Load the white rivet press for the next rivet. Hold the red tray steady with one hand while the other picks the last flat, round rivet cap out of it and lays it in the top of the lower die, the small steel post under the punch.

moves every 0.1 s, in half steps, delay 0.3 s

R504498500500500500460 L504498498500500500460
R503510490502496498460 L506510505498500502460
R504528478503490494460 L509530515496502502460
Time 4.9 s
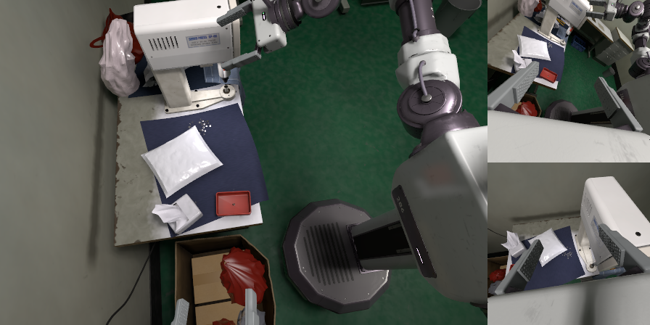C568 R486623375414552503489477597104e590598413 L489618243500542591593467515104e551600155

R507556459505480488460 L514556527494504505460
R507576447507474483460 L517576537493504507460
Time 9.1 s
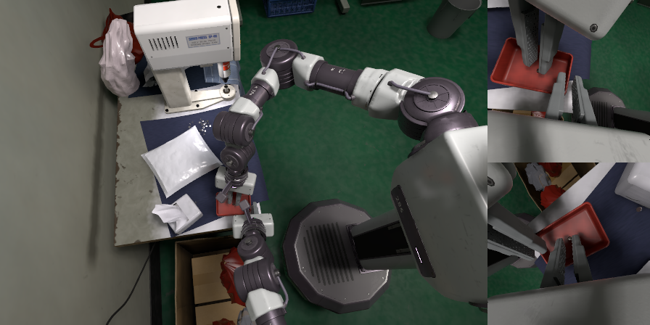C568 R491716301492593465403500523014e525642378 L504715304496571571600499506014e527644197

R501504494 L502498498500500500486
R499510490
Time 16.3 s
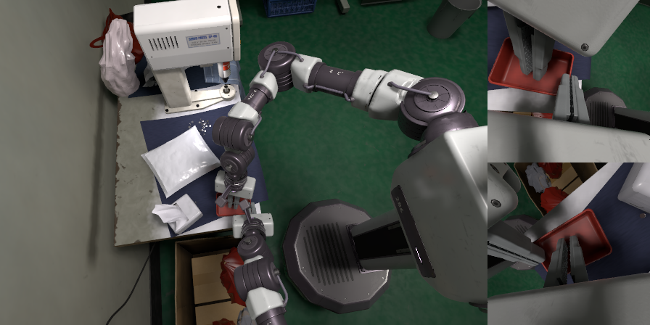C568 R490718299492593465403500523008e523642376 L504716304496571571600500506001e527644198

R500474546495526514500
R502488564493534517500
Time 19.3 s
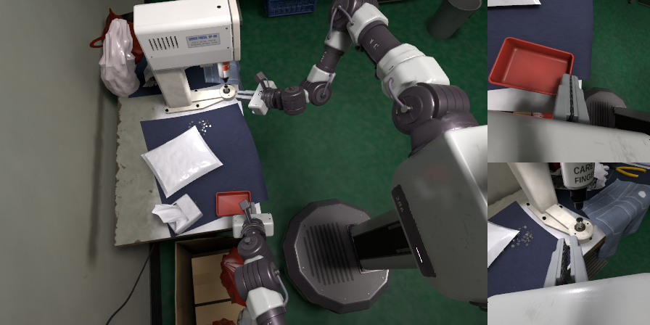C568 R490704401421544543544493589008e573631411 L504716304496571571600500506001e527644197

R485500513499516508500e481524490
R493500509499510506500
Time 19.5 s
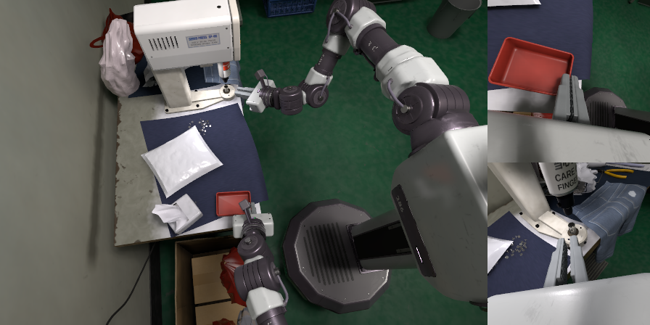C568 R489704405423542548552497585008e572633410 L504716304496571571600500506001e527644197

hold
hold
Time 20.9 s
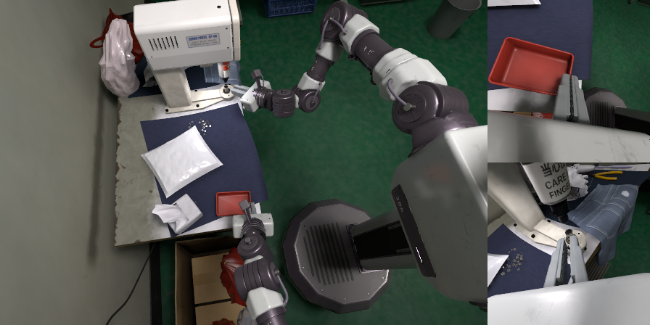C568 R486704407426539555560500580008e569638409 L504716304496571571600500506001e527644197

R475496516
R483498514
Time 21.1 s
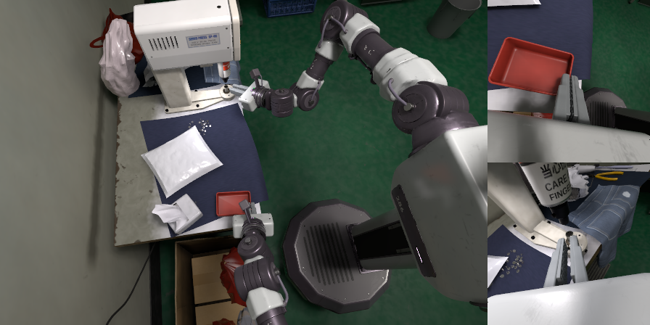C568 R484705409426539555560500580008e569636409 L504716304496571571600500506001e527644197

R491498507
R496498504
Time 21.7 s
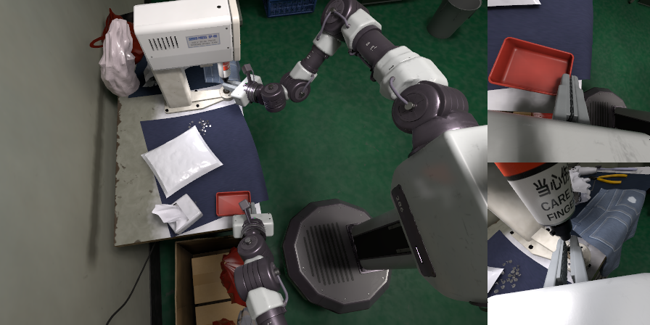C568 R479705413426539555560500580008e568634409 L504716304496571571600500506001e527644197

hold
R504498498500500500506
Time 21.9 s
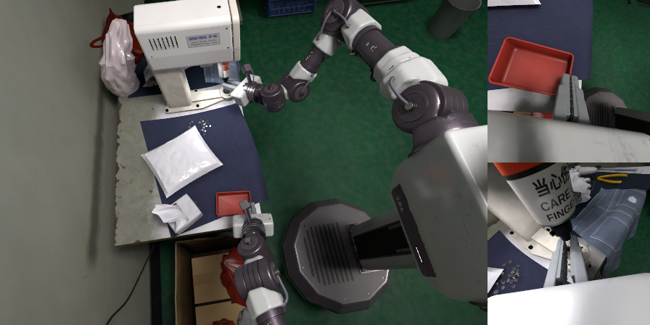C568 R479705413426539555560500580008e568634409 L504716304496571571600500506001e527644197

hold
hold
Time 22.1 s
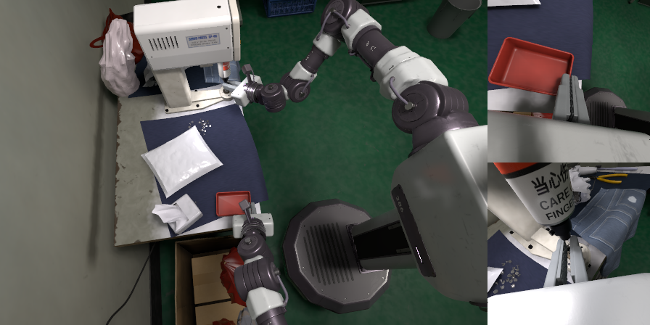C568 R479705413426539555560500580008e568634409 L504716304496571571600500506001e527644197

hold
R506496495
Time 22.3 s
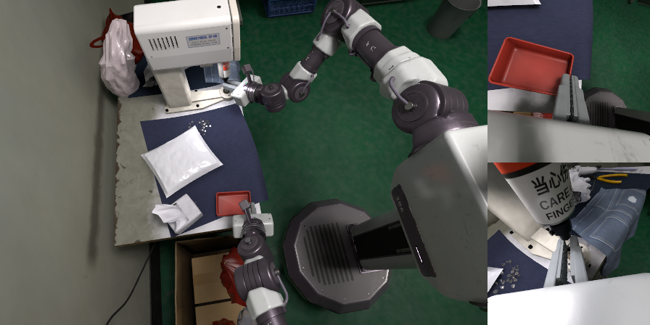C568 R479705413426539555560500580011e568634409 L504716304496571571600500506001e527644197

R511494491
R521494484
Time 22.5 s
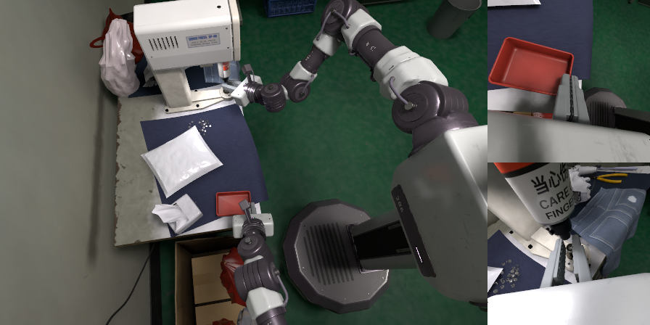C568 R479705413426539555560500580014e568634409 L504716304496571571600500506001e527644197

R530492477
R534494473
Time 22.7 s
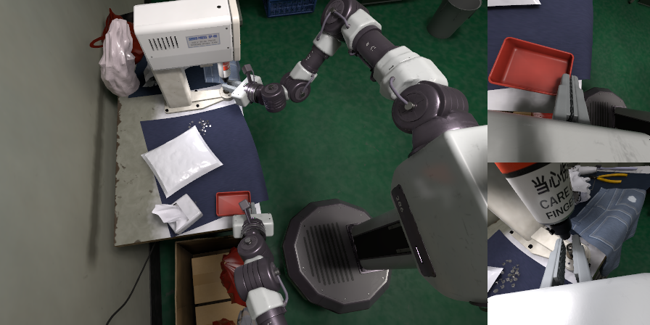C568 R479705413426539555560500580014e568634409 L504716304496571571600500506001e527644197

R534492473
R526494480
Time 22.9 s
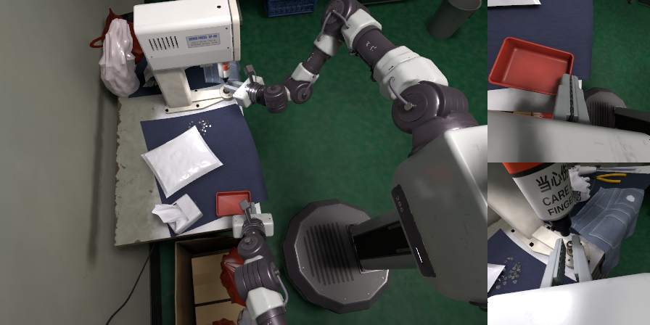C568 R482704411426539555560500580014e569635409 L504716304496571571600500506001e527644197

R517496488
hold
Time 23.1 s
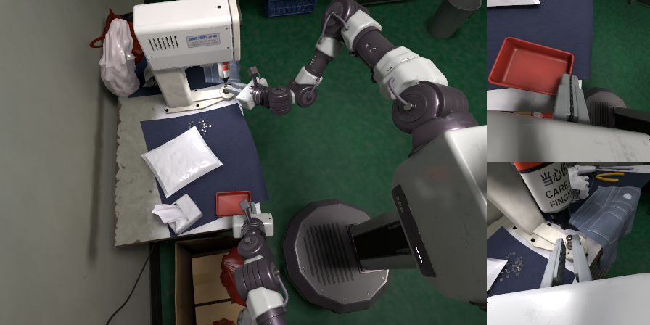C568 R484704409426539555560500580014e569635409 L504716304496571571600500506001e527644197

hold
hold
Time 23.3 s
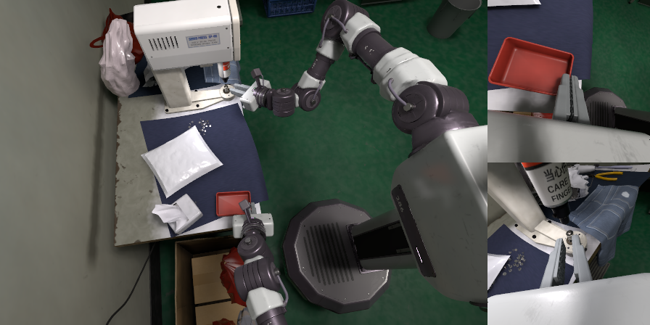C568 R487703407426539555560500580014e569637409 L504716304496571571600500506001e527644197

R507494493502500500540 L502498498500500500524
R515490487500500500540
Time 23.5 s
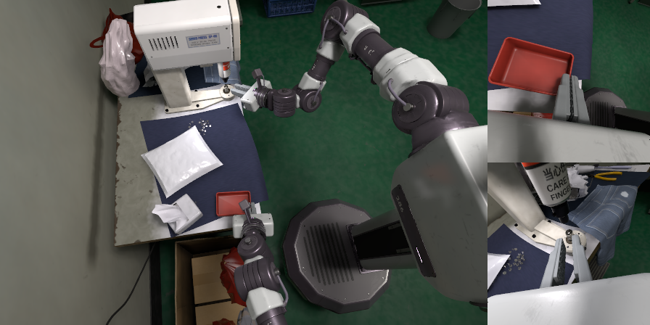C568 R487704407426539555560500580014e569637409 L504716304496571571600500506001e527644197

R522488480500500500540
R524486478500500500540
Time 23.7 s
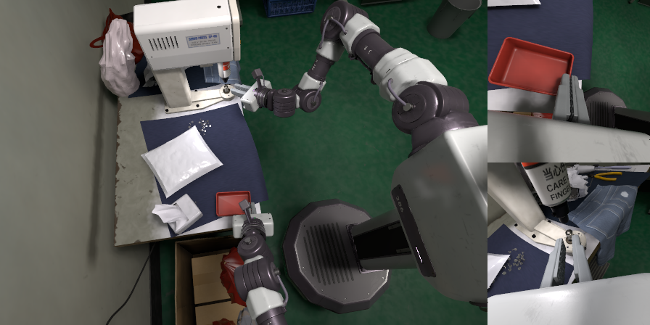C568 R487703407426539555560500580014e569638409 L504716304496571571600500506006e527644197

R524488476e513536493 L502490496
R520488480e536550493 L501482494
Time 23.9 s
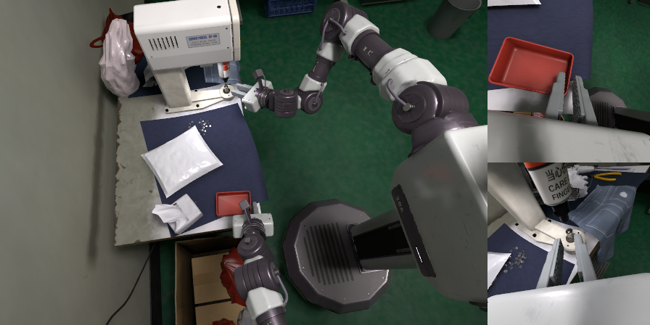C568 R489702406426539555560500580029e569639408 L504716304496571571600500506024e527644197

R520490480e558564493 L503476492
R523486486e571566490 L505476488
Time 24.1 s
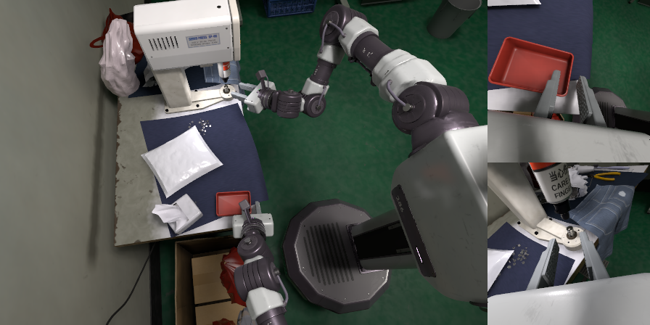C568 R491701403426540555559500580047e569641408 L504715304496571571600500506030e527644197

R529482485e581574481 L503472468
R531480483e582580471 L505470445
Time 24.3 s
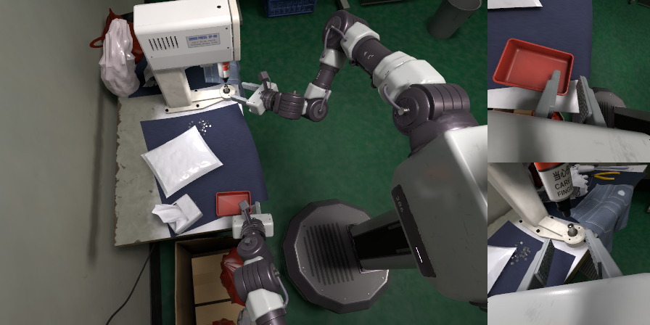C568 R492701402426540555560500580060e571644408 L504714303496571571600500506030e527643197

R529482481e571576464 L506470429
R527482482e559566463 L506470427
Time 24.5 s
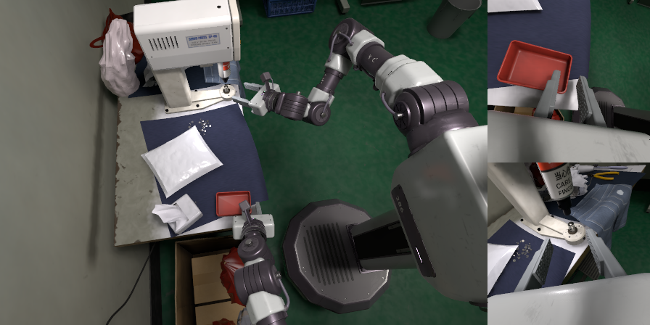C568 R495699400426540555560500580061e582653406 L504711301496571571600500506030e527641194

R521486486e543548468 L505476439
R515488489e528536473 L504482457
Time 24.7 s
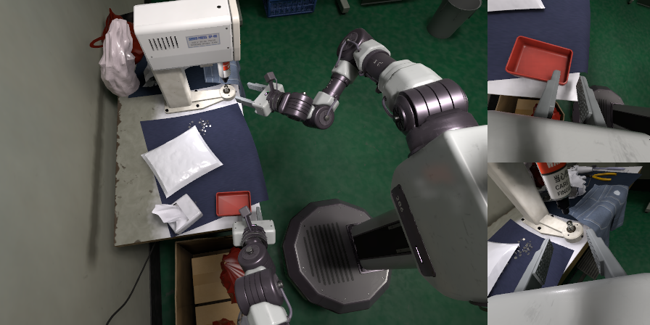C568 R497698399427540555560500580061e586657404 L505709296496571571600500506030e528640191

R510494495 L504490478
hold
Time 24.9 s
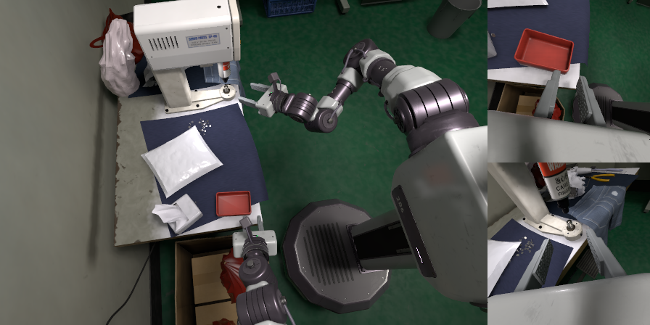C568 R499697397427540555560500580061e592664401 L505706289496571571600500506030e530637185

hold
hold
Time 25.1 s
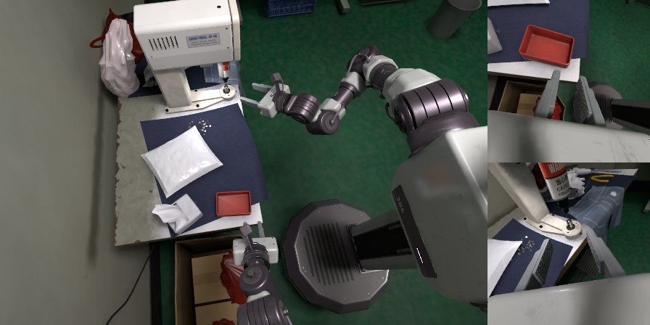C568 R501696396426540555560500580061e596667398 L505704286496571571600500506030e531635181

hold
hold
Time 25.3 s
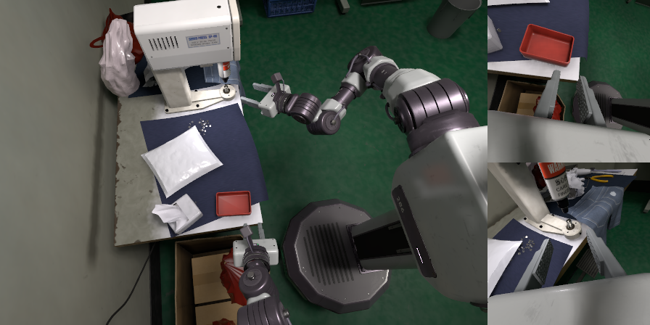C568 R501696397426540555560500580061e596668398 L505704285496571571600500506030e532635180

hold
hold
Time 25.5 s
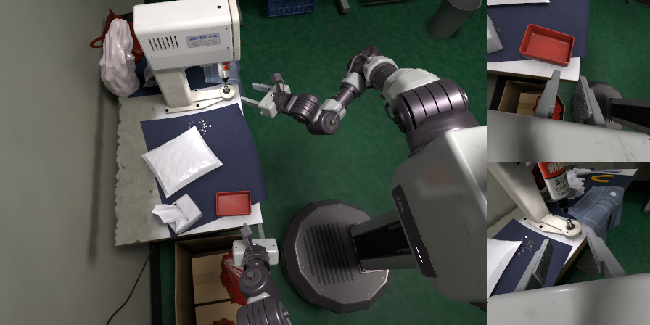C568 R501696397426539555560500580061e596668398 L505704285496571571600500506030e532635180

hold
hold
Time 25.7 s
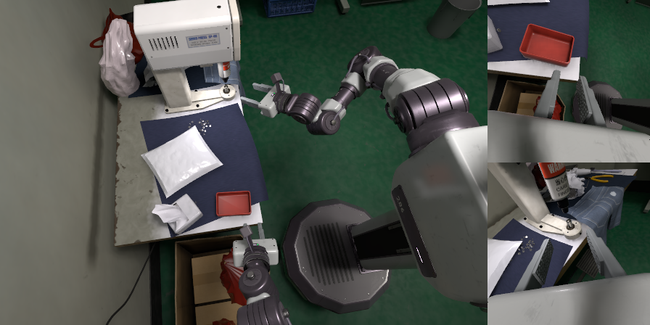C568 R501696397426539555560500580061e596668398 L505704285496571571600500506030e532635180

hold
hold
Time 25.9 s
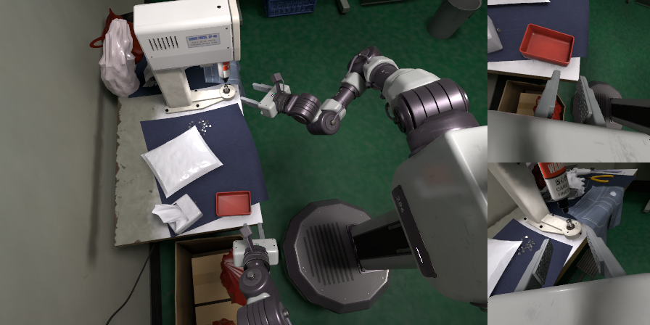C568 R501696397426539555560500580061e596668398 L505704285496571571600500506030e532635180

hold
hold
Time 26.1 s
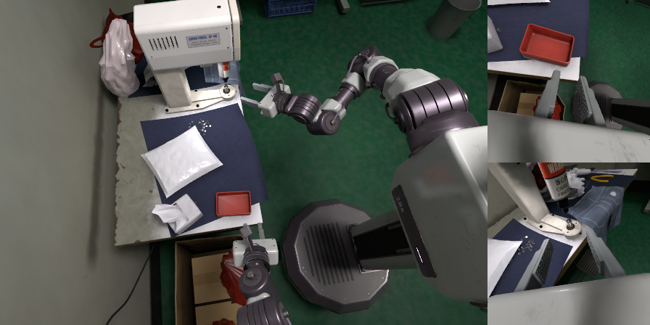C568 R501696397426539555560500580061e596668398 L505704285496571571600500506030e532635180

done
